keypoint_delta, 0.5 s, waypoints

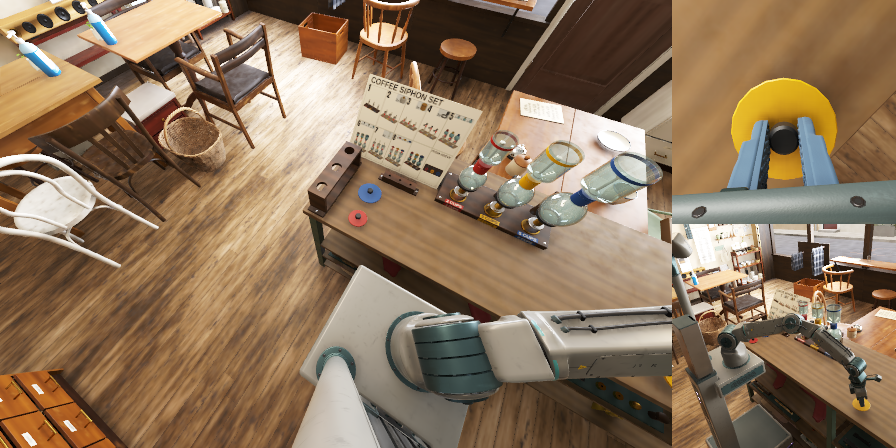R 913 695 -99, 17 98 4, 25 0 -97, 21. Base. Camera 1520, 0 89 45, 100 0 0

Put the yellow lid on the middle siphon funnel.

R419373570505500479495500519 B500500500
